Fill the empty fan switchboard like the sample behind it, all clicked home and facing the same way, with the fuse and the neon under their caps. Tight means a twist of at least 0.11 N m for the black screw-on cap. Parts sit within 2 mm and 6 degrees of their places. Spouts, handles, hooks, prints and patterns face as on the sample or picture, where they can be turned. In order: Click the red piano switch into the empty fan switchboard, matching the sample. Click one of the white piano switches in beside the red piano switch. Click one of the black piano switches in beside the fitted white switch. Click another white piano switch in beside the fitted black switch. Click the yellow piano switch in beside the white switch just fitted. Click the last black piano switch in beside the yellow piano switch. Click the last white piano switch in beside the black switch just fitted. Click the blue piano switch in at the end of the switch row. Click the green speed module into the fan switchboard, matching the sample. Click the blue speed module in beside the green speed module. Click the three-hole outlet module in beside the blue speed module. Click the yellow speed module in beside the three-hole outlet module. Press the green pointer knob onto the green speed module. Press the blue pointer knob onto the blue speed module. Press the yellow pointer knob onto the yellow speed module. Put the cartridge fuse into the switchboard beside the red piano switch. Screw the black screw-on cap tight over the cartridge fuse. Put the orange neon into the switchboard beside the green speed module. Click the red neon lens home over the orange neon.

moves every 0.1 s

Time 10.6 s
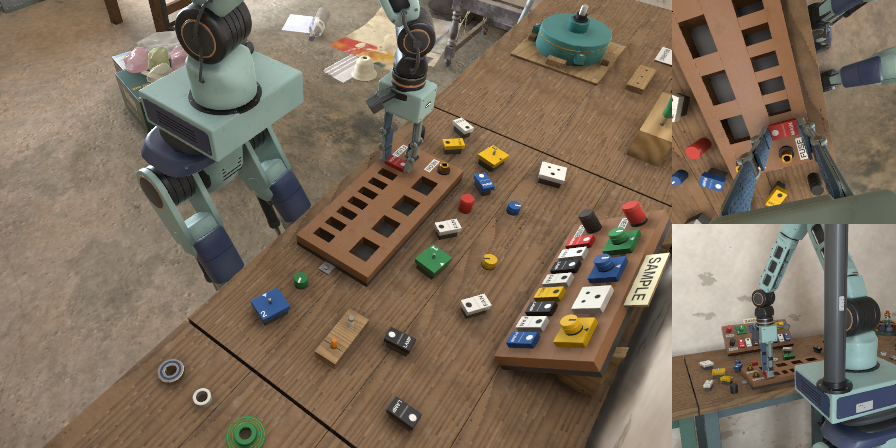C547 R536681463500600500421500561044e486539466

R500514500
R500513500
R500506500
R500499500
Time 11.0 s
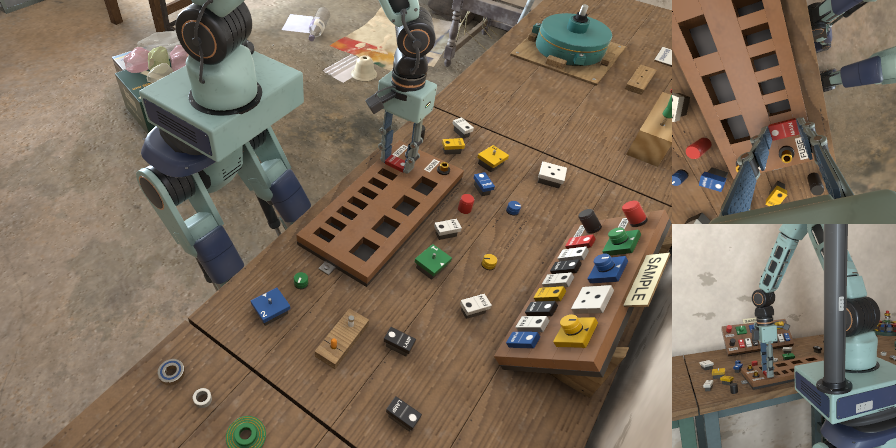C547 R536681463500600500421500561044e485539467

R500498500
hold
R500497500
hold
R500497500500500500515
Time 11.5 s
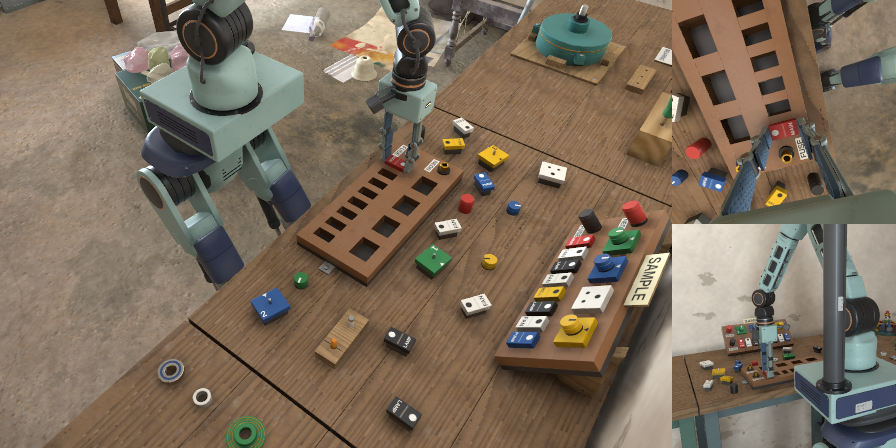C547 R536681463500600500421500561045e485539467

hold
hold
hold
R500500501
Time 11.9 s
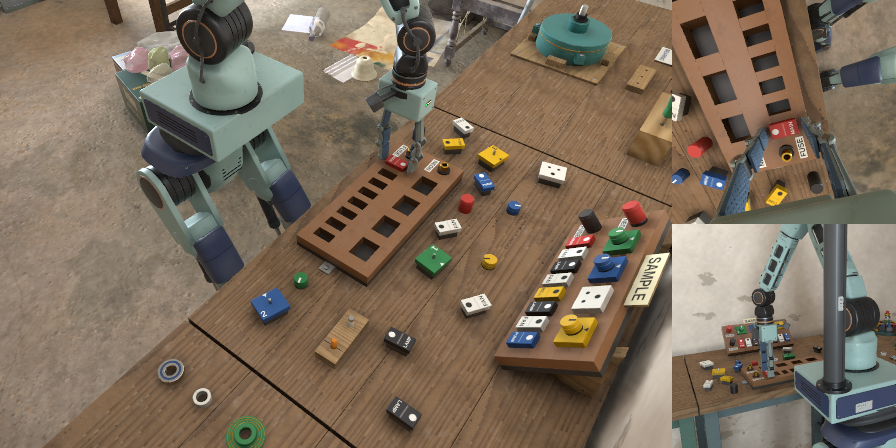C547 R536680463500600500421500561060e484538467

R505497505500501500500
R513494511500503500500
R524492522500506500500
R534492531500509500500
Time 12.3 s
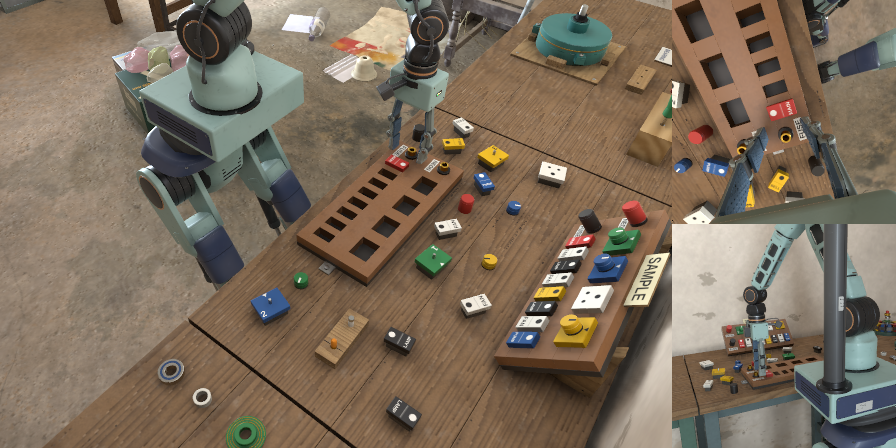C547 R543677470501600500425501566060e486539469

R541493537500510500500
R544495539500511500500
R544498540500512500500
R544501540500511500500
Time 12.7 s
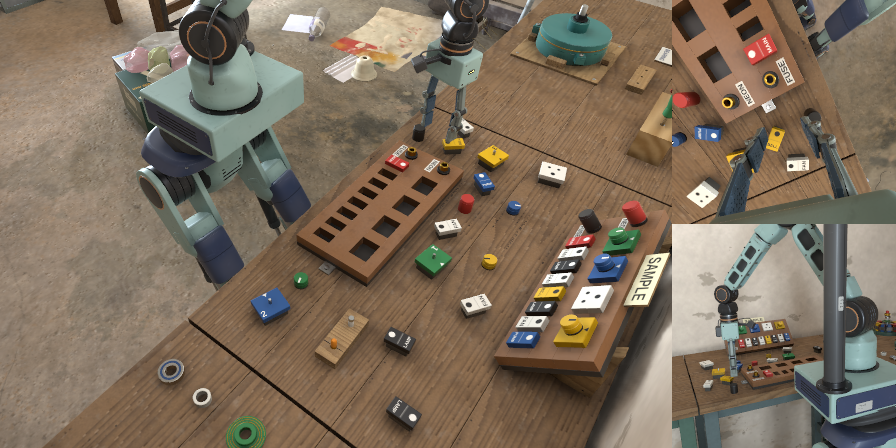C547 R562675487500600499437500578060e497545476

R542505538500511499500
R537507534501510499500
R528506526501507499500
R518505516500504499500
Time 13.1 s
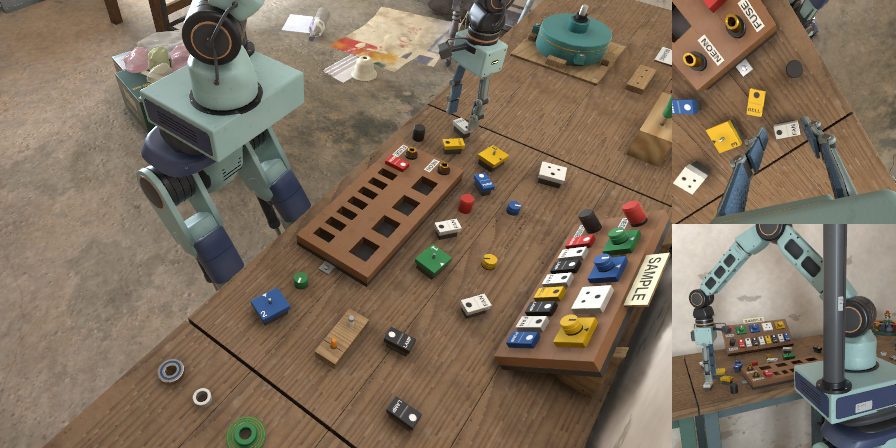C547 R577678500499600500447500585060e508554483

R508502507
hold
hold
R500500500
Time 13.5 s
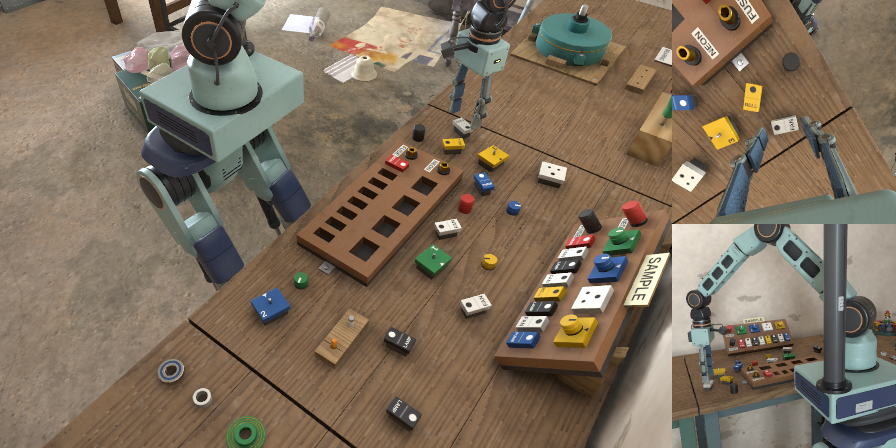C547 R578678501500600499448501585060e510555485

R500501500
R500505500500502500500
R500510501500504500500
R501512501
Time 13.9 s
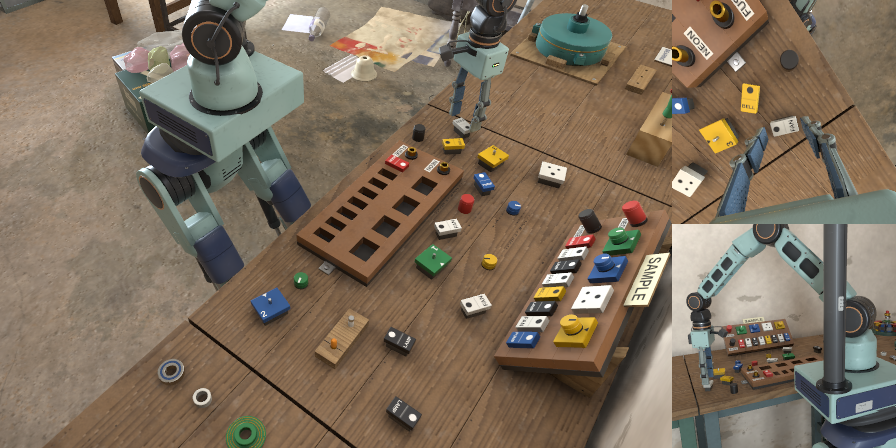C547 R578681501500600500451501587060e511556485

R500511501
R500508500
R500505500
hold
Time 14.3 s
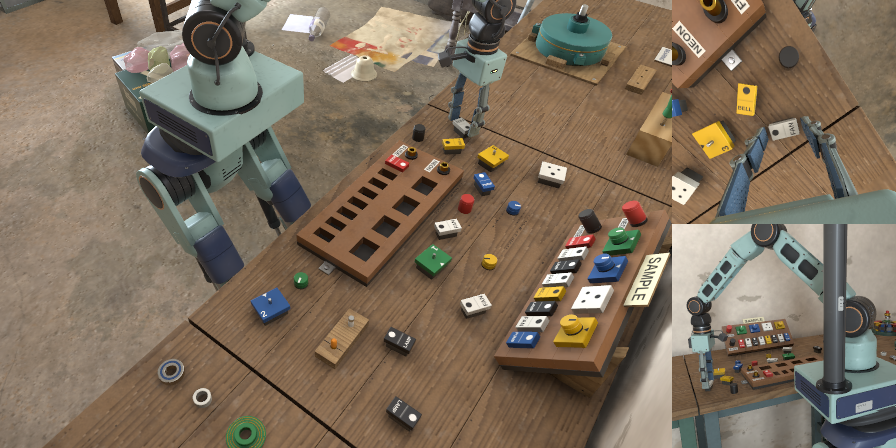C547 R578684501500600500451501587060e512558485

R500501500
R500500500500501500474
hold
R500500500
hold
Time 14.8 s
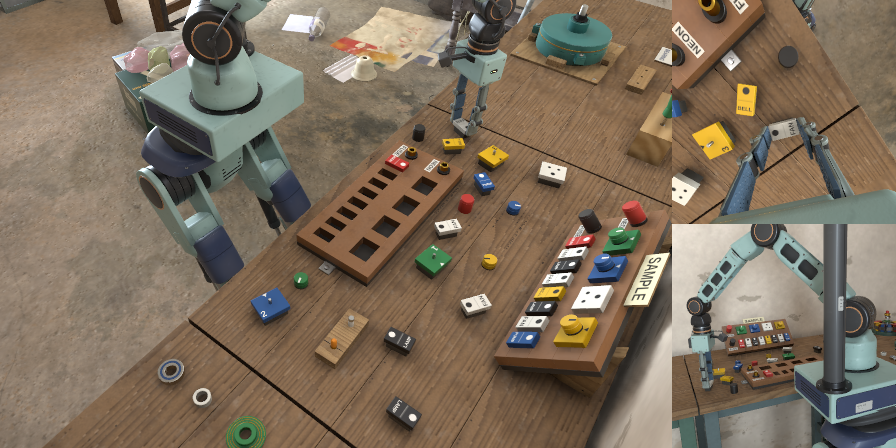C547 R578684501500600500452501588045e512558485

hold
hold
hold
hold
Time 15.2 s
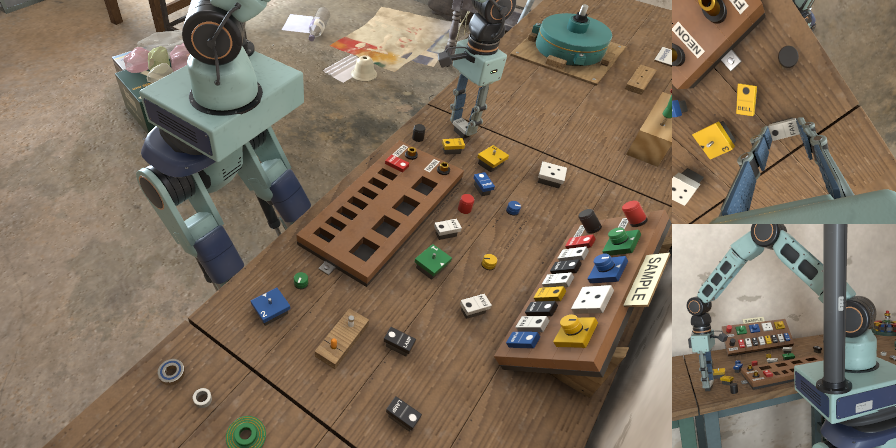C547 R578684501500600499452501588044e512558485

R498490498501499500500
R495480495
R486474487500497500500e480479495
R476474477500494500500e473475491
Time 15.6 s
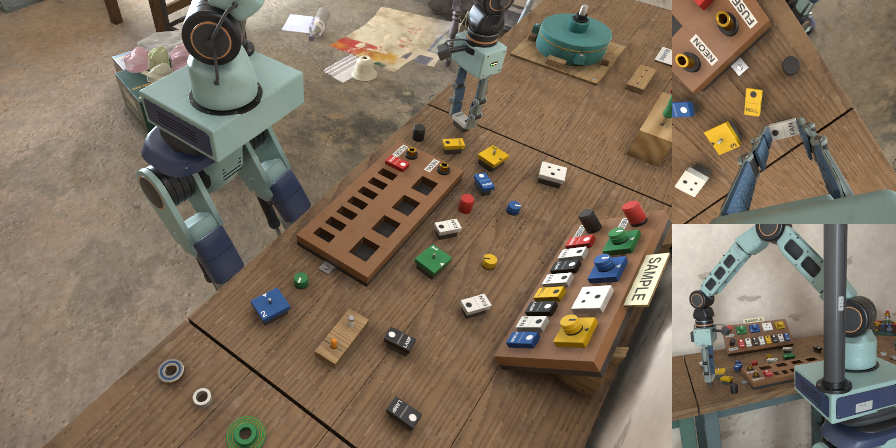C547 R575677499501600500450500586044e507553484

R465476467500491500500e466472483
R459480460500490501500
R456488458500489501500
R455495457500489501500
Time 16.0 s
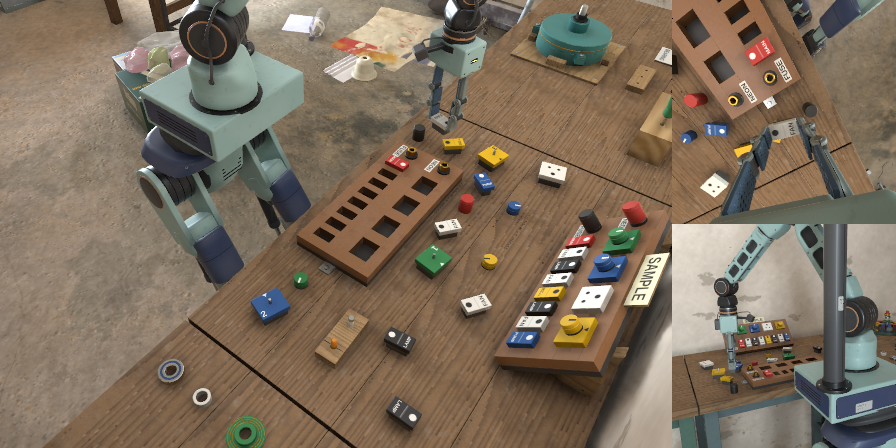C547 R558668483501600501438500578044e492541476

R456499458499489501500
R457501458499489501500
R457505459499489501500
R461509463500491501500
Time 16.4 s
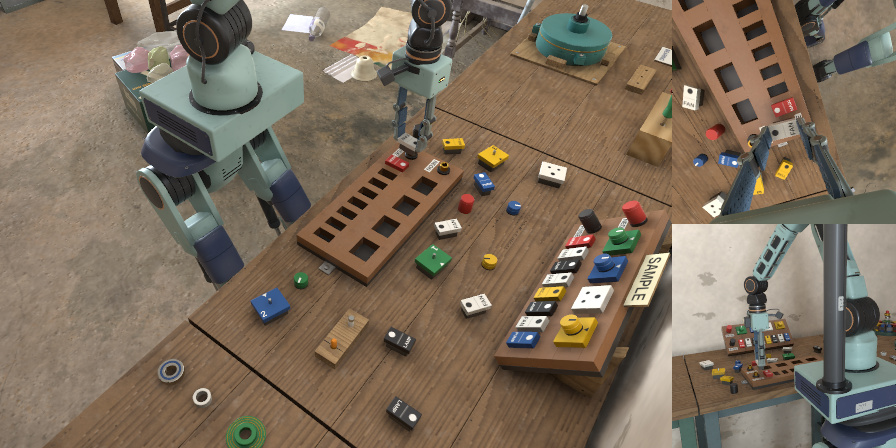C547 R539669465501600500426501567044e479535470

R471510473500493501500
R482509483499495500500
R492505492499498500500
R498502498
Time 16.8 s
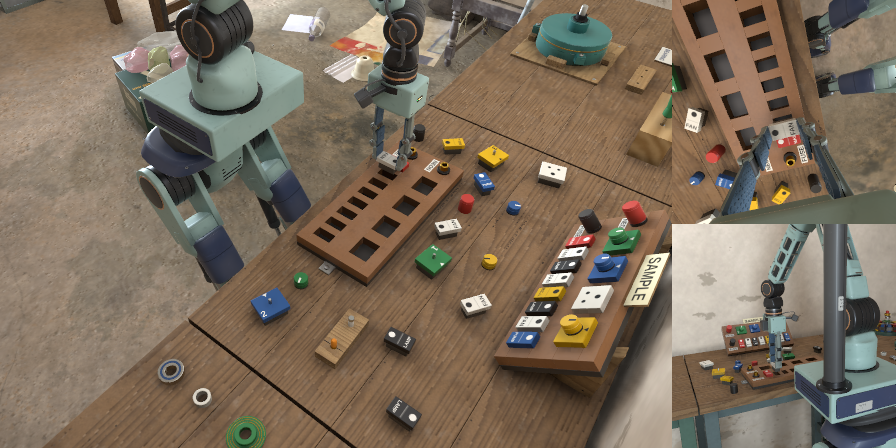C547 R530673456501600500421501561044e475535468

hold
hold
R500503500500499500500
R500506499
